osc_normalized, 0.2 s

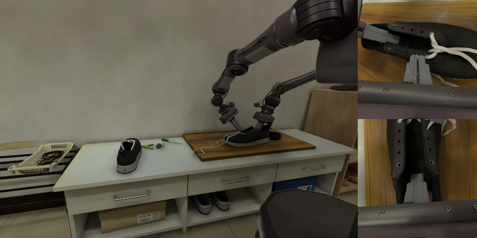R 490 7 483, -3 44 -90, 100 7 0, 0. L 519 106 510, -36 -58 -73, -21 81 -55, 2. Base. Camera -331 704 808, 94 -25 -25, -25 -97 2

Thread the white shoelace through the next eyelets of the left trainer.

[-0.001, -0.003, 0.001, 0.000, 0.000, 0.000, 0.99, 0.017, -0.007, 0.003, -0.033, 0.113, 0.010, 0.94, 0.000, 0.000, 0.000]
